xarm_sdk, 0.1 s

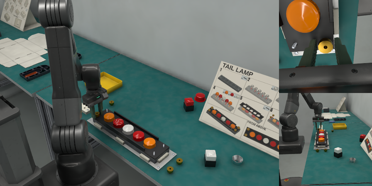R 313 174 58, 0 0 -100, -100 2 0, 32. Base. Camera -335 -735 902, 60 58 -55, 69 -73 -2
arm.set_servo_cartesian([312.7, 174.2, 57.5, 179.9, -0.1, -91.0])
arm.set_gripper_position(245)
base.move(0.0, 0.0, 0.0)

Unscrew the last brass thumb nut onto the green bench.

arm.set_servo_cartesian([312.9, 174.8, 58.2, 179.9, -0.1, -97.0])
base.move(0.0, 0.1, 0.0)
